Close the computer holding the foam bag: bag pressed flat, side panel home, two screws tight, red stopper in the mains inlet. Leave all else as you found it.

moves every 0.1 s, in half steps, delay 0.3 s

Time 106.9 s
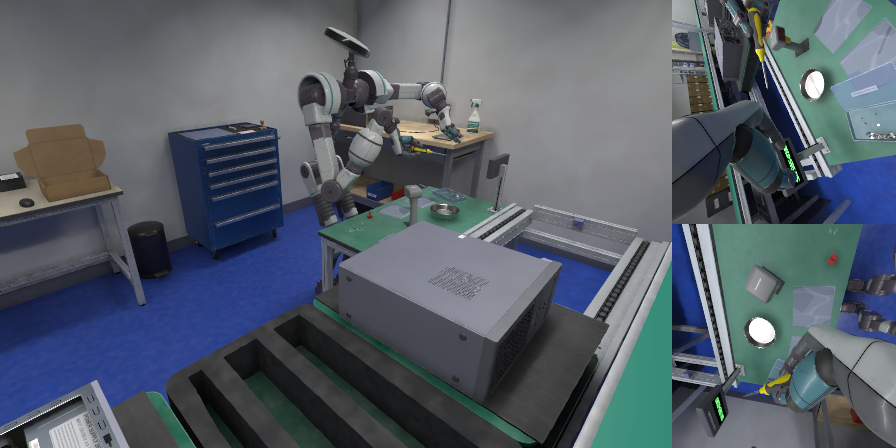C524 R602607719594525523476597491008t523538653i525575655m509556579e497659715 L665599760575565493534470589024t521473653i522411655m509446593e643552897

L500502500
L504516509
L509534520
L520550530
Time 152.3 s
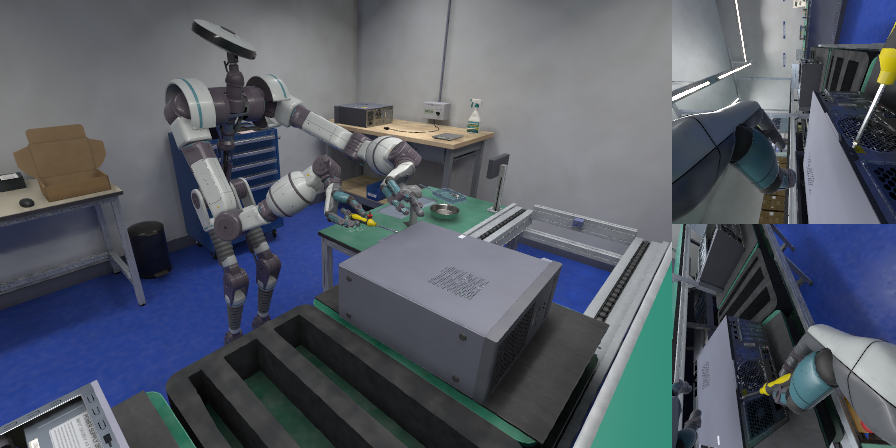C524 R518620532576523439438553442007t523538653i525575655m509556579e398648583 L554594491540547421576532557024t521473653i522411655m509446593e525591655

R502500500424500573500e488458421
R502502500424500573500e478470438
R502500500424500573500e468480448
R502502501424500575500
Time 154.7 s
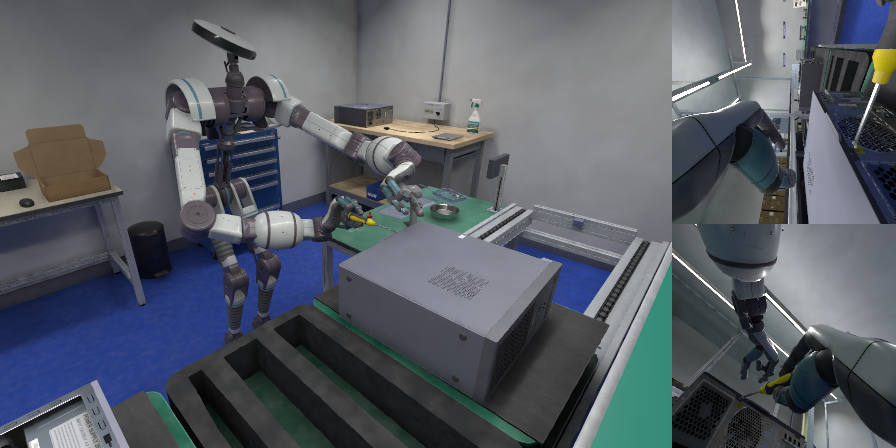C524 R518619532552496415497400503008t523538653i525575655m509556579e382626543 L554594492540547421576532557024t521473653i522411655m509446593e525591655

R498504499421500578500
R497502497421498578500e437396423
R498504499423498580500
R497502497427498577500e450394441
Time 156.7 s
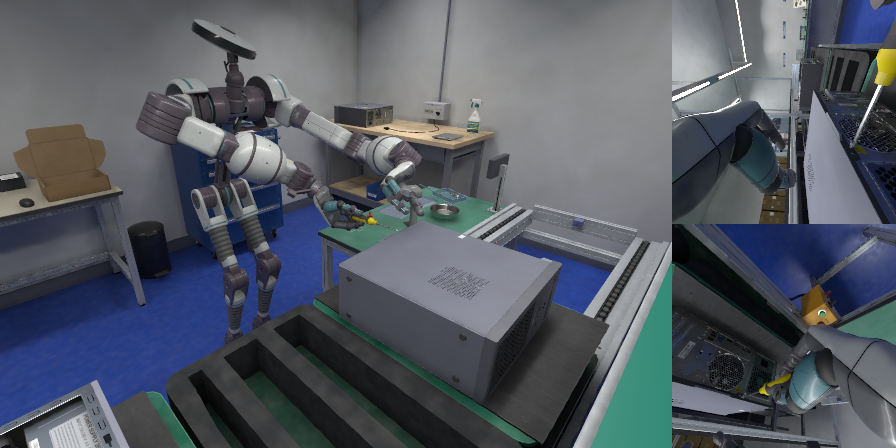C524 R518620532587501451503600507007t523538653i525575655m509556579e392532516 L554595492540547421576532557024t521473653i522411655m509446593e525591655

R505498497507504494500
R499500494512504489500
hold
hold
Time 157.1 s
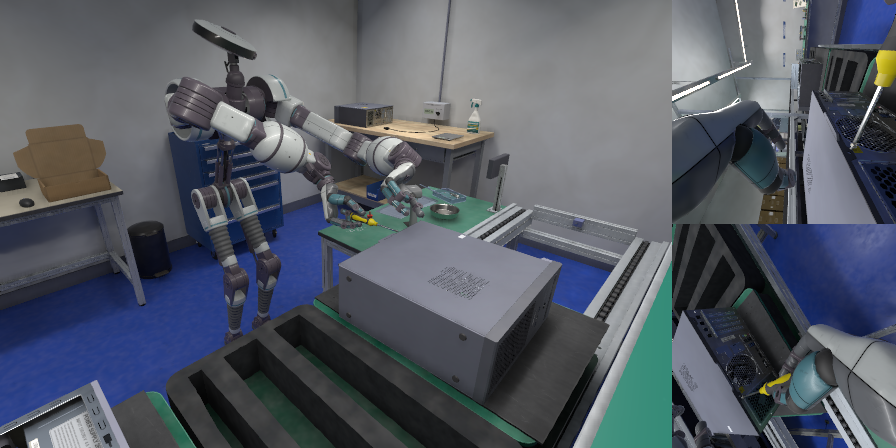C524 R519619532584512448472593477007t523538653i525575655m509556579e402530520 L555594492540547421576532557024t521473653i522411655m509446593e525591655

hold
hold
hold
hold
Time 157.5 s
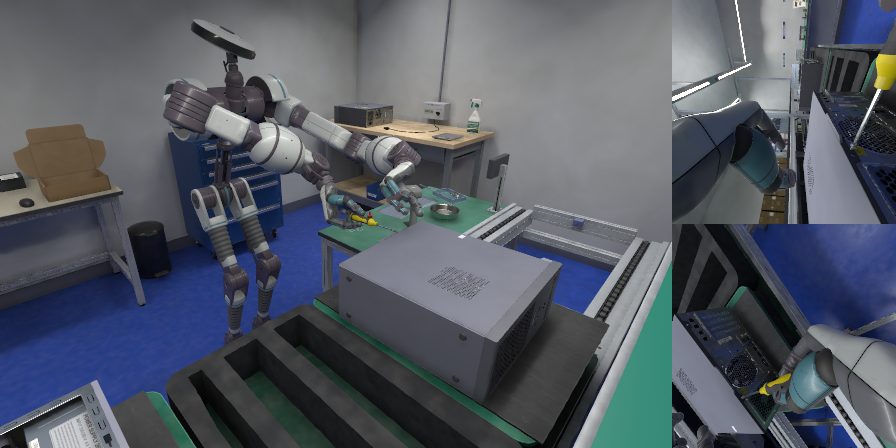C524 R518619532584511447475595481007t523538653i525575655m509556579e402531520 L554594492540547421576532557024t521473653i522411655m509446593e525591655

hold
hold
hold
hold
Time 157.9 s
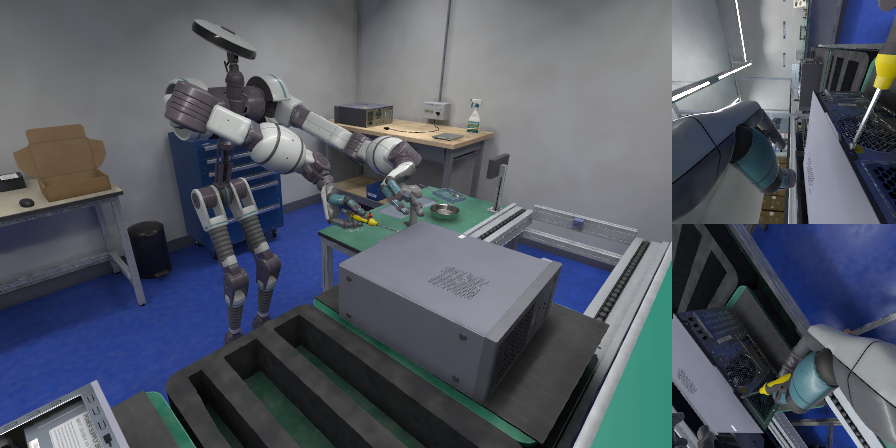C524 R518619532584511447475595481007t523538653i525575655m509556579e402531520 L554594492540547421576532557024t521473653i522411655m509446593e525591655

R502504500
R503506497
R503506497
R503502497
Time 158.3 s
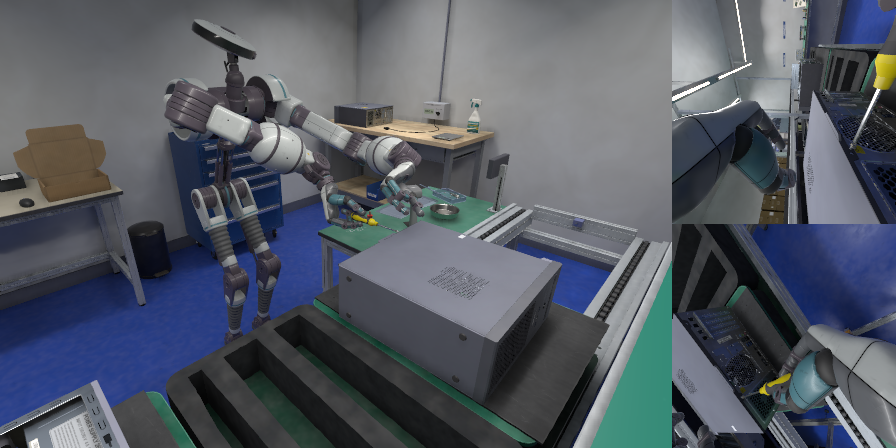C524 R519620532584511447475595481007t523538653i525575655m509556579e402531520 L554594492540547421576532557024t521473653i522411655m509446593e525591655

R503502497
hold
R500500500
hold
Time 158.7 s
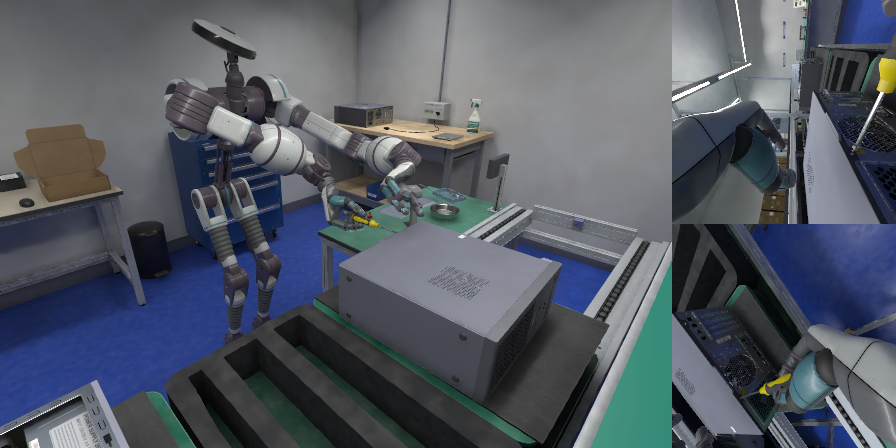C524 R519621531584511447475595481007t523538653i525575655m509556579e402531520 L554594492540547421576532557024t521473653i522411655m509446593e525591655

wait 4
R500498498
hold
hold
R502500500
hold
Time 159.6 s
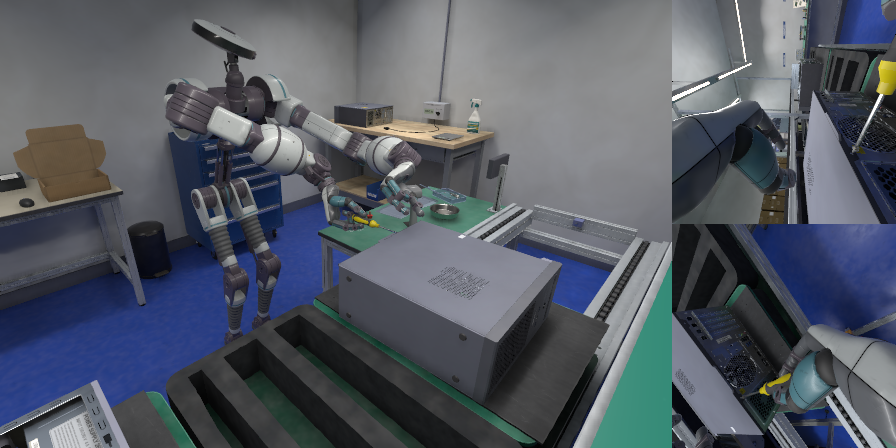C524 R519620531584511447475595481007t523538653i525575655m509556579e402531520 L554594492540547421576532557024t521473653i522411655m509446593e525591655

R501500498
R501500498
hold
R502500500
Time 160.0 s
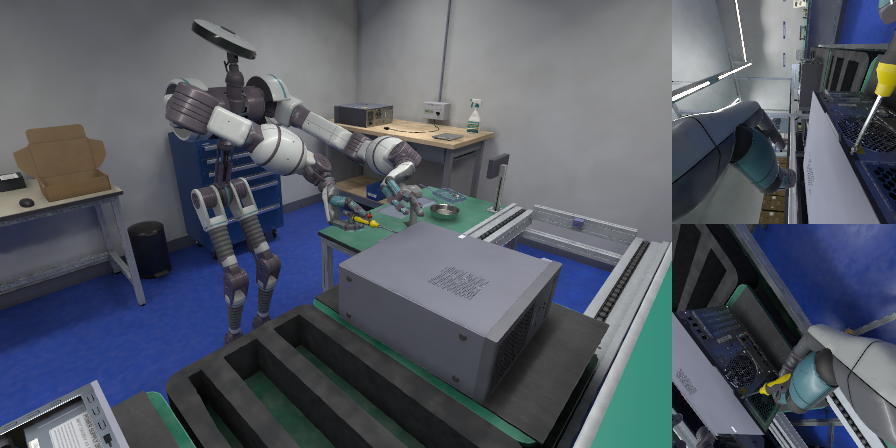C524 R520620531584511447475595481007t523538653i525575655m509556579e402531520 L554594492540547421576532557024t521473653i522411655m509446593e525591655

hold
R502500500
hold
R501500498
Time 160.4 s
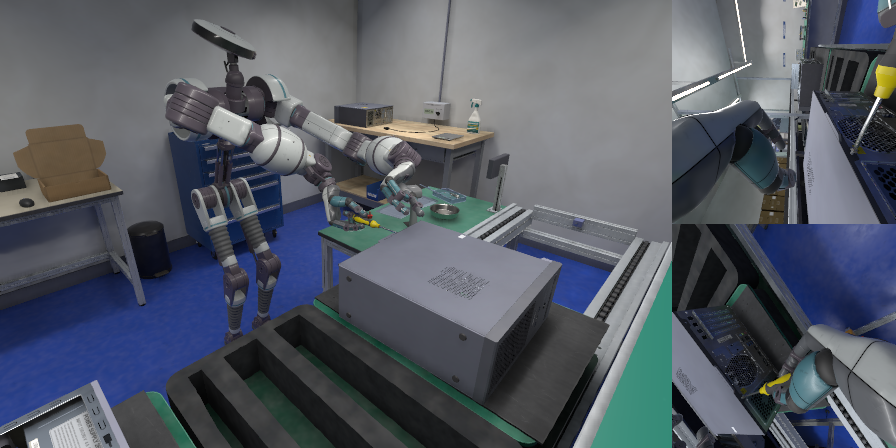C524 R520620530584511447475595481007t523538653i525575655m509556579e402531520 L554594492540547421576532557024t521473653i522411655m509446593e525591655

hold
R500500500
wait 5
R500498500
hold
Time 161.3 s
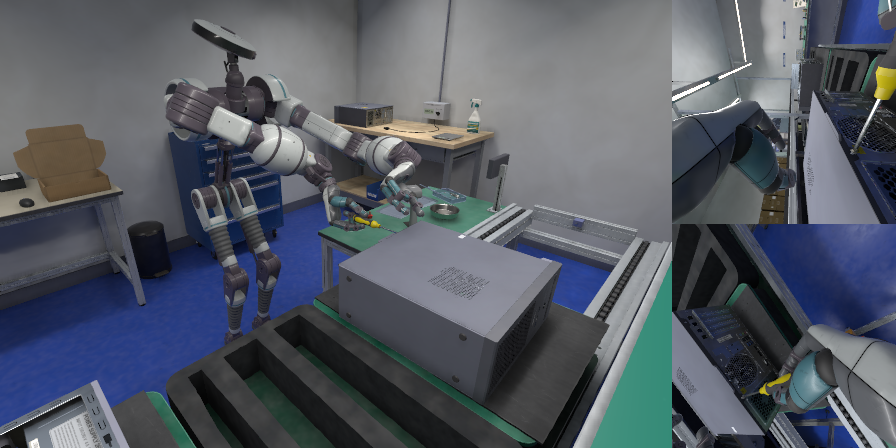C524 R520621530584511447475595481007t523538653i525575655m509556579e402532520 L554594492540547421576532557024t521473653i522411655m509446593e525591655

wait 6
R500498498
hold
R500500498505500495500
R502502500531500469500
R502504500559500441500
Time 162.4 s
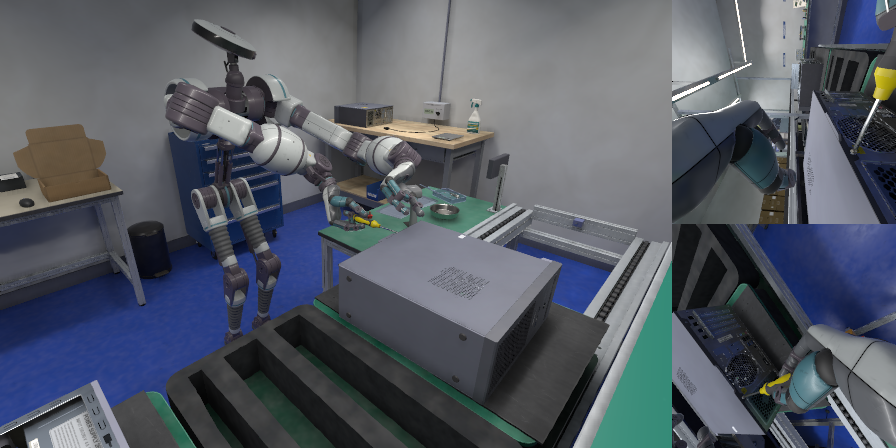C524 R520620530584511447476595481007t523538653i525575655m509556579e402531520 L554594492540547421576532557024t521473653i522411655m509446593e525591655

R497504495571498430500
R496502493568498429500e372618467
R499500496562498435500e397598483
R502502501555496440500e416592495
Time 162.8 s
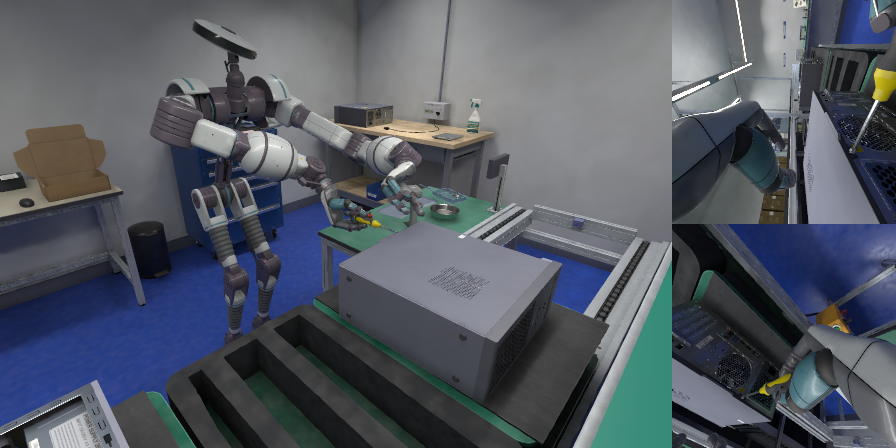C524 R521620531585500448509598515007t523538653i525575655m509556579e384547512 L554594492540547421576532557024t521473653i522411655m509446593e525591655

R504502501552496445500e427604504
R502504500549496448500e434616515
R499502496543496452500e440622524
R499502496540498455500e449622534
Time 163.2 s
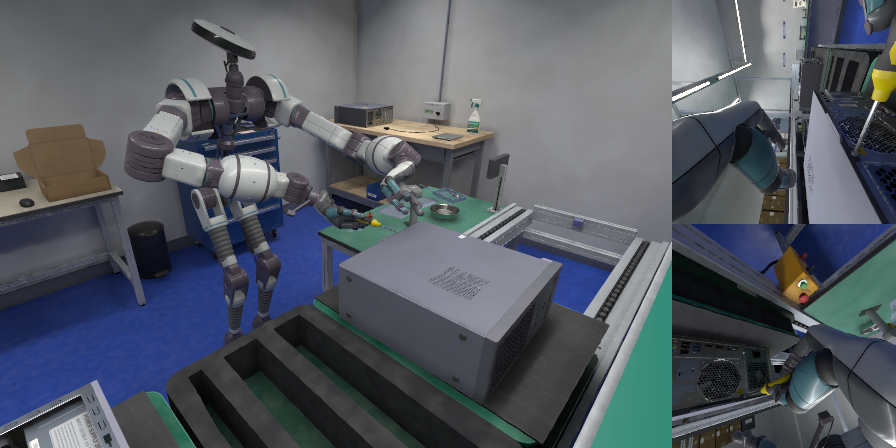C524 R521620531582487444547571553007t523538653i525575655m509556579e367567510 L554594492540547421576532557024t521473653i522411655m509446593e525591655

R500506498540498457500e459622540
R502502500540498455500e472608542
R500504500540500457500e482598544
R502500500540500457500e493588545
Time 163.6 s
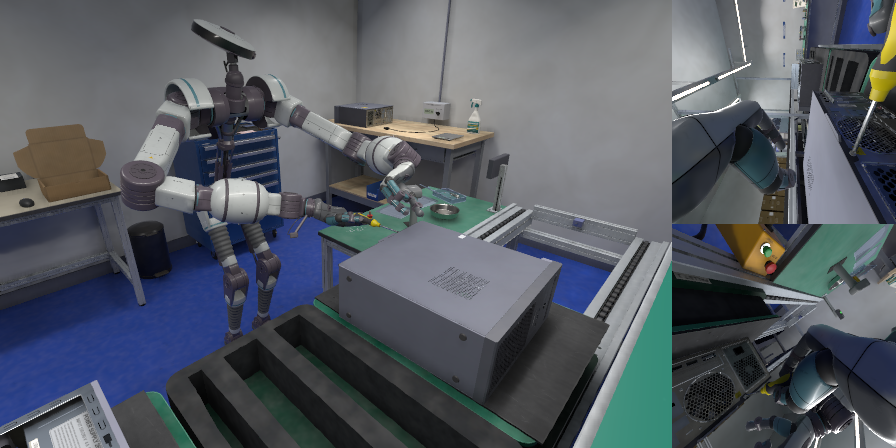C524 R521619530577480439564533570008t523538653i525575655m509556579e357590516 L554594492540547421576532557024t521473653i522411655m509446593e525591655

R502500500542500454500
R502500500550500446500e522572544
R502500501560502437500
R504500501566502429500
